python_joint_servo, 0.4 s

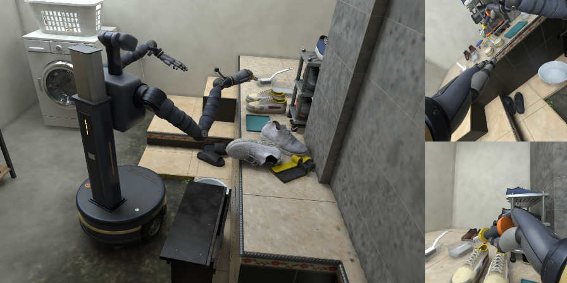R joints 35 29 0 102 -21 -52 68, 680 -458 898, 90 -19 -39, 19 -64 74, 11, tips 15 33 124, 24 64 126, 6 54 124, -10 43 56, -22 41 51. L joints 77 31 -53 81 95 -74 -26, 605 65 817, 6 -19 -98, -32 93 -20, 30, tips 56 -104 74, 27 -144 97, 4 -153 102, -18 -145 97, -40 -123 85. Torso joints 401. Base. Camera -1040 -1169 1564, 75 40 -53, 51 -86 6
right.servo_j([0.617, 0.515, 0.004, 1.785, -0.363, -0.908, 1.193])
right.gripper.move(0.011)
right.move_thumb(0.015, 0.033, 0.124)
right.move_index(0.024, 0.064, 0.126)
right.move_middle(0.006, 0.054, 0.124)
right.move_ring(-0.010, 0.043, 0.056)
right.move_little(-0.022, 0.041, 0.051)
left.servo_j([1.351, 0.534, -0.929, 1.422, 1.650, -1.288, -0.447])
left.gripper.move(0.030)
left.move_thumb(0.056, -0.104, 0.074)
left.move_index(0.027, -0.144, 0.097)
left.move_middle(0.004, -0.153, 0.102)
left.move_ring(-0.018, -0.145, 0.097)
left.move_little(-0.040, -0.123, 0.085)
torso.move(0.401)
base.move(0.000, 0.000, 0.000)

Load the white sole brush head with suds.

right.servo_j([0.618, 0.515, 0.004, 1.787, -0.362, -0.910, 1.193])
right.gripper.move(0.000)
right.move_thumb(0.022, 0.064, 0.109)
right.move_index(0.019, 0.033, 0.111)
right.move_middle(0.006, 0.052, 0.123)
right.move_ring(-0.011, 0.042, 0.056)
left.servo_j([1.351, 0.535, -0.928, 1.423, 1.650, -1.288, -0.447])
left.move_middle(0.004, -0.154, 0.102)
left.move_little(-0.040, -0.122, 0.085)
base.move(-0.008, 0.000, 0.001)
